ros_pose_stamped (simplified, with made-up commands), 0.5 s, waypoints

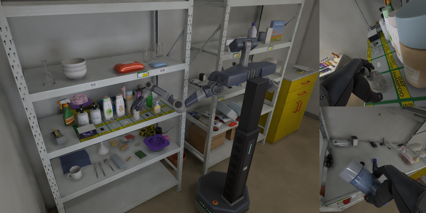R 367 -349 163, 17 24 -96, 74 -67 -3, 49, tips 15 16 124, 24 79 125, 6 80 125, -10 43 56, -22 42 51. L 464 681 71, 12 8 -99, 27 -96 -4, 73, tips 15 -2 124, 24 -90 125, 7 -91 126, -10 -40 62, -22 -39 57. Base. Camera -952 1357 942, 75 -47 -47, -54 -84 0
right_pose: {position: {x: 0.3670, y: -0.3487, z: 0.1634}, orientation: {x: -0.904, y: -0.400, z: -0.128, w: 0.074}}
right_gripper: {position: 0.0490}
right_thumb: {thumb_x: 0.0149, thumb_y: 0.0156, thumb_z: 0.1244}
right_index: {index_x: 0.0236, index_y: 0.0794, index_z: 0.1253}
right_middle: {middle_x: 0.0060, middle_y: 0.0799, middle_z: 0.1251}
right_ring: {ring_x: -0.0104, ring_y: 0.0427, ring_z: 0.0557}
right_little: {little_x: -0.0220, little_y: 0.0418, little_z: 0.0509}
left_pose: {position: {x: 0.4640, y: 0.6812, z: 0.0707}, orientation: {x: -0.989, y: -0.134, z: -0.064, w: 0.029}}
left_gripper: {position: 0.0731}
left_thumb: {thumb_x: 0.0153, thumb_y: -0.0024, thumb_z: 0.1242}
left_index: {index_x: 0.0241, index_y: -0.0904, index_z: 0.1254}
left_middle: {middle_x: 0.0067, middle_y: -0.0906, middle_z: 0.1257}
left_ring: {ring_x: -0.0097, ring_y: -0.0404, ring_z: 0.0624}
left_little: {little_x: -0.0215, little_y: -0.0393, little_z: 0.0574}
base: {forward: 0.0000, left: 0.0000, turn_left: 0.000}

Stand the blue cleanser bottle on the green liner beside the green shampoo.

right_pose: {position: {x: 0.3666, y: -0.3486, z: 0.1646}, orientation: {x: -0.904, y: -0.400, z: -0.128, w: 0.074}}
right_gripper: {position: 0.0345}
right_thumb: {thumb_x: 0.0198, thumb_y: 0.0624, thumb_z: 0.1071}
right_index: {index_x: 0.0217, index_y: 0.0533, index_z: 0.1193}
right_middle: {middle_x: 0.0060, middle_y: 0.0559, middle_z: 0.1178}
right_ring: {ring_x: -0.0106, ring_y: 0.0429, ring_z: 0.0555}
right_little: {little_x: -0.0216, little_y: 0.0419, little_z: 0.0508}
left_pose: {position: {x: 0.4202, y: 0.6612, z: 0.0929}, orientation: {x: -0.991, y: -0.109, z: -0.078, w: 0.018}}
left_gripper: {position: 0.0725}
left_thumb: {thumb_x: 0.0154, thumb_y: -0.0023, thumb_z: 0.1243}
left_index: {index_x: 0.0241, index_y: -0.0903, index_z: 0.1254}
left_middle: {middle_x: 0.0059, middle_y: -0.0904, middle_z: 0.1256}
left_ring: {ring_x: -0.0097, ring_y: -0.0404, ring_z: 0.0653}
left_little: {little_x: -0.0215, little_y: -0.0393, little_z: 0.0594}
base: {forward: 0.0000, left: 0.0001, turn_left: 0.000}
